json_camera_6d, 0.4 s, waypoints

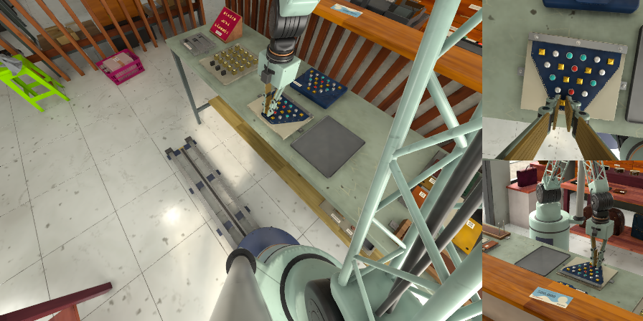R 126 -234 737, 0 45 89, 62 70 -35, 13. Camera 1457, 0 -45 -89
{"arm": {"position": [0.126, -0.234, 0.737], "rotation": [0.783, -0.557, 0.277, 0.622, 0.699, -0.354], "gripper": 0.013}}

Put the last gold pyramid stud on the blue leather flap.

{"arm": {"position": [0.127, -0.237, 0.728], "rotation": [0.783, -0.556, 0.278, 0.622, 0.698, -0.355], "gripper": 0.000}}
